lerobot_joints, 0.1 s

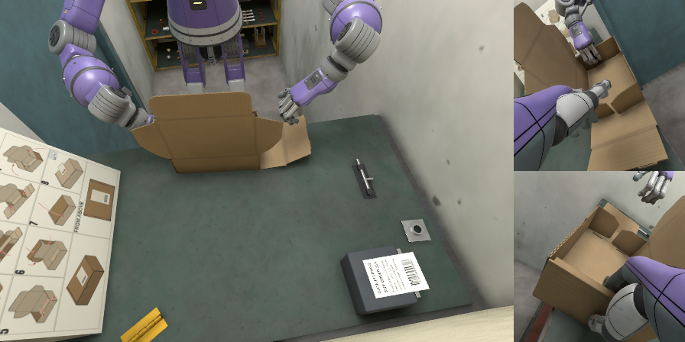R joints 54 34 -50 84 81 -68 -55, 462 -91 898, 1 2 -100, 9 100 2, 3, tips 16 40 122, 23 58 124, 5 60 124, -12 61 121. L joints 54 50 -30 86 87 -88 -60, 463 278 999, -1 8 -100, -18 98 8, 0, tips 64 -96 80, 23 -81 105, 5 -84 111, -14 -79 106. Torso joints 516. Base. Camera 979 122 1557, -53 2 -85, 8 100 -3
{"right_j1.pos": 54.1, "right_j2.pos": 33.8, "right_j3.pos": -49.7, "right_j4.pos": 84.0, "right_j5.pos": 81.0, "right_j6.pos": -68.2, "right_j7.pos": -55.1, "right_grip.pos": 4, "right_thumb_x.pos": 16.5, "right_thumb_y.pos": 40.3, "right_thumb_z.pos": 122.2, "right_index_x.pos": 22.7, "right_index_y.pos": 58.0, "right_index_z.pos": 124.0, "right_middle_x.pos": 4.5, "right_middle_y.pos": 59.5, "right_middle_z.pos": 124.0, "right_ring_x.pos": -11.8, "right_ring_y.pos": 61.1, "right_ring_z.pos": 120.7, "left_j1.pos": 53.7, "left_j2.pos": 50.2, "left_j3.pos": -30.1, "left_j4.pos": 86.4, "left_j5.pos": 87.4, "left_j6.pos": -87.8, "left_j7.pos": -60.2, "left_grip.pos": 0, "left_thumb_x.pos": 64.5, "left_thumb_y.pos": -95.8, "left_thumb_z.pos": 80.0, "left_index_x.pos": 22.9, "left_index_y.pos": -80.7, "left_index_z.pos": 104.7, "left_middle_x.pos": 4.8, "left_middle_y.pos": -84.2, "left_middle_z.pos": 110.8, "left_ring_x.pos": -13.6, "left_ring_y.pos": -78.6, "left_ring_z.pos": 105.6, "t1.pos": 515.8, "forward.pos": 0.0, "left.pos": 0.0, "turn_left.pos": 0.0}

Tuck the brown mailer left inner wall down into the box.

{"right_j1.pos": 53.9, "right_j2.pos": 33.4, "right_j3.pos": -49.9, "right_j4.pos": 83.2, "right_j5.pos": 80.8, "right_j6.pos": -67.9, "right_j7.pos": -55.5, "right_grip.pos": 0, "right_thumb_x.pos": 19.9, "right_thumb_y.pos": 70.7, "right_thumb_z.pos": 106.0, "right_index_x.pos": 19.8, "right_index_y.pos": 40.6, "right_index_z.pos": 116.7, "right_middle_x.pos": 5.0, "right_middle_y.pos": 49.1, "right_middle_z.pos": 119.1, "right_ring_x.pos": -11.5, "right_ring_y.pos": 57.5, "right_ring_z.pos": 119.6, "left_j1.pos": 48.2, "left_j2.pos": 53.3, "left_j3.pos": -24.6, "left_j4.pos": 78.8, "left_j5.pos": 93.0, "left_j6.pos": -84.1, "left_j7.pos": -68.1, "left_grip.pos": 0, "left_thumb_x.pos": 64.3, "left_thumb_y.pos": -96.5, "left_thumb_z.pos": 79.1, "left_index_x.pos": 23.1, "left_index_y.pos": -80.8, "left_index_z.pos": 105.1, "left_middle_x.pos": 5.3, "left_middle_y.pos": -83.6, "left_middle_z.pos": 111.3, "left_ring_x.pos": -13.5, "left_ring_y.pos": -78.8, "left_ring_z.pos": 106.0, "t1.pos": 515.5, "forward.pos": -0.1, "left.pos": -0.1, "turn_left.pos": 0.0}
